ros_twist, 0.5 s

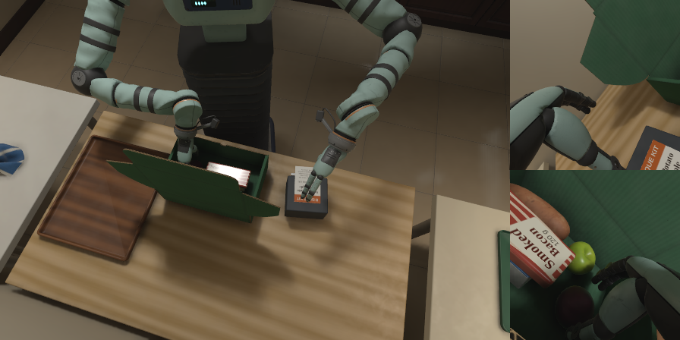R 429 -111 52, -1 0 -100, 95 -30 -1, 62, tips 13 2 104, 18 77 105, 3 77 105. L 555 240 194, 22 -14 -97, -82 51 -26, 81, tips 13 10 103, 20 -89 104, 5 -89 105. Base. Camera 818 98 903, -39 -1 -92, 2 100 -2

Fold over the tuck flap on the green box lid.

right_twist: {linear: {x: 0.003, y: -0.001, z: 0.135}, angular: {x: -0.08, y: -0.25, z: 0.00}}
right_gripper: {position: 0.081}
right_thumb: {thumb_x: 0.000, thumb_y: -0.024, thumb_z: -0.002}
right_index: {index_x: 0.000, index_y: 0.024, index_z: -0.002}
right_middle: {middle_x: 0.000, middle_y: 0.025, middle_z: 0.000}
left_twist: {linear: {x: 0.000, y: 0.000, z: 0.000}, angular: {x: 0.00, y: 0.00, z: 0.00}}
left_gripper: {position: 0.081}
left_thumb: {thumb_x: 0.000, thumb_y: 0.000, thumb_z: 0.000}
left_index: {index_x: 0.000, index_y: 0.000, index_z: 0.000}
left_middle: {middle_x: 0.000, middle_y: 0.000, middle_z: 0.000}
cmd_vel: {linear: {x: 0.000, y: 0.000}, angular: {z: 0.000}}
